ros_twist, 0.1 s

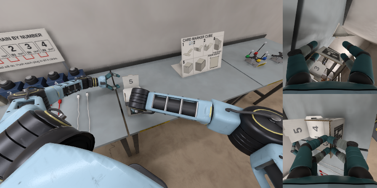R 386 227 128, 39 34 -86, -65 -56 -52, 0, tips 19 -11 130, 19 0 124, -19 10 130, -19 -6 130. L 520 472 76, 77 -58 -27, 45 19 87, 60, tips 19 38 131, 19 -38 131, -19 -38 131, -19 38 131. Base. Head 30 50. Camera 118 41 601, 56 32 -77, 50 -87 0

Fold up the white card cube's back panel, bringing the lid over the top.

right_twist: {linear: {x: 0.000, y: 0.000, z: 0.000}, angular: {x: 0.00, y: 0.00, z: 0.00}}
right_gripper: {position: 0.004}
right_thumb: {thumb_x: 0.000, thumb_y: 0.000, thumb_z: 0.000}
right_index: {index_x: 0.000, index_y: 0.000, index_z: 0.000}
right_middle: {middle_x: 0.000, middle_y: 0.000, middle_z: 0.000}
right_ring: {ring_x: 0.000, ring_y: 0.000, ring_z: 0.000}
left_twist: {linear: {x: 0.018, y: 0.011, z: -0.019}, angular: {x: 0.67, y: -0.67, z: -0.41}}
left_gripper: {position: 0.061}
left_thumb: {thumb_x: 0.000, thumb_y: 0.000, thumb_z: 0.000}
left_index: {index_x: 0.000, index_y: 0.000, index_z: 0.000}
left_middle: {middle_x: 0.000, middle_y: 0.000, middle_z: 0.000}
left_ring: {ring_x: 0.000, ring_y: 0.000, ring_z: 0.000}
cmd_vel: {linear: {x: 0.000, y: 0.000}, angular: {z: 0.00}}
head: {pan: 0.00, tilt: 0.00}
